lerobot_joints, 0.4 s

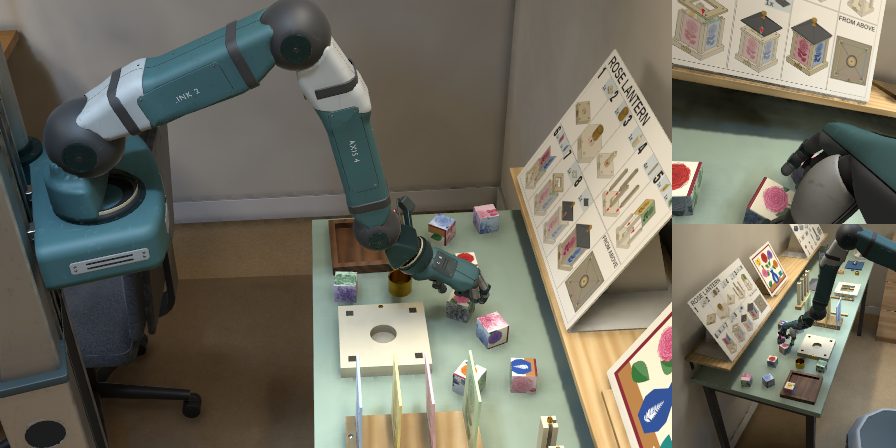R joints 13 59 109 -32 38, 619 -94 52, 28 31 -91, 74 -67 0, 36, tips 15 11 125, 15 82 125, 7 43 74. Torso joints 752. Base. Camera 107 -1202 1129, 20 77 -60, 96 -29 -4
{"j1.pos": 12.8, "j2.pos": 59.5, "j3.pos": 109.2, "j4.pos": -32.2, "j5.pos": 37.7, "grip.pos": 38, "thumb_x.pos": 14.9, "thumb_y.pos": 11.3, "thumb_z.pos": 124.7, "index_x.pos": 14.6, "index_y.pos": 81.9, "index_z.pos": 124.9, "middle_x.pos": 6.6, "middle_y.pos": 43.2, "middle_z.pos": 73.7, "t1.pos": 751.7, "forward.pos": 0.0, "left.pos": 0.0, "turn_left.pos": 0.0}

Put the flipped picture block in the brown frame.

{"j1.pos": 12.8, "j2.pos": 61.4, "j3.pos": 108.1, "j4.pos": -33.4, "j5.pos": 38.2, "grip.pos": 38, "thumb_x.pos": 14.8, "thumb_y.pos": 11.4, "thumb_z.pos": 124.8, "index_x.pos": 14.6, "index_y.pos": 82.0, "index_z.pos": 124.9, "middle_x.pos": 6.6, "middle_y.pos": 43.2, "middle_z.pos": 73.6, "t1.pos": 751.7, "forward.pos": 0.2, "left.pos": 0.1, "turn_left.pos": 0.0}
